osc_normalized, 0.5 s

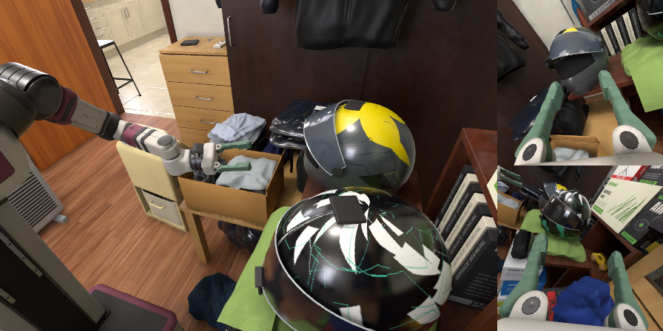R 609 -256 213, 38 92 -3, 88 -36 31, 100. L 436 447 122, 95 29 8, 30 -91 -29, 62. Camera 697 -127 577, -32 72 -62, 93 35 -8

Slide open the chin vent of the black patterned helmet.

[0.000, 0.000, 0.000, 0.000, 0.000, 0.000, -1.00, 0.135, -0.677, -0.003, -0.278, 0.326, 0.146, -0.23]
